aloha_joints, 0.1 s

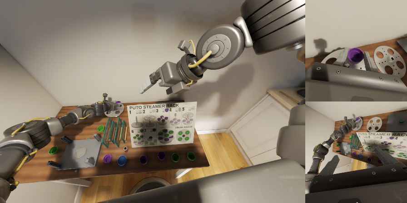R joints 123 34 -76 144 -68 6 22, 393 -78 1301, 39 50 -77, 27 -87 -42, 110. L joints 62 29 -94 63 -5 -6 -103, 750 172 900, 70 -46 -54, -56 -83 -1, 47. Torso joints 841. Base. Camera 128 -14 1537, 67 -12 -73, -18 -98 0
[1.087, 0.501, -1.649, 1.097, -0.088, -0.101, -1.794, 0.43, 2.151, 0.600, -1.331, 2.512, -1.182, 0.100, 0.387, 1.00, 0.841, 0.000, 0.000, 0.000]

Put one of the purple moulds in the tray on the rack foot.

[1.051, 0.479, -1.650, 1.052, -0.047, -0.080, -1.807, 0.41, 2.154, 0.602, -1.329, 2.515, -1.181, 0.102, 0.389, 1.00, 0.841, 0.000, 0.000, 0.000]
